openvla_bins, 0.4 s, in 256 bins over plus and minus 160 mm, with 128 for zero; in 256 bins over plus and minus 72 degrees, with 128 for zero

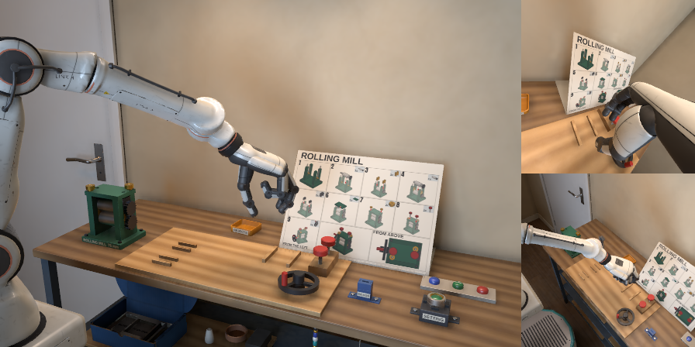R 17 87 1255, 8 94 34, 97 -16 20, 51, tips 21 31 177, 34 103 178, 9 103 178, -14 57 94, -31 56 84. Base. Camera 609, 0 -96 -28

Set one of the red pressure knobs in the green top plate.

208 148 104 123 136 140 94 128 128 128 128 128 128 128 128 128 128 128 128 128 128 128 128 128 128
